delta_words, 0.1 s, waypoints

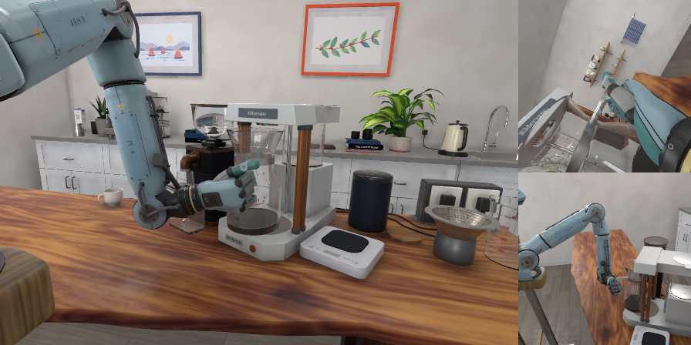R 4 132 599, 73 -32 60, 63 -2 -78, 0, tips 55 100 78, 23 46 55, 5 44 53, -12 42 47, -29 43 54. Camera 345, 1 22 97, 100 -3 0

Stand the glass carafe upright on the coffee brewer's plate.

R right 27 down 3 away 33 tipaway 1t500500500i500502500m500502500r500501500l500500499
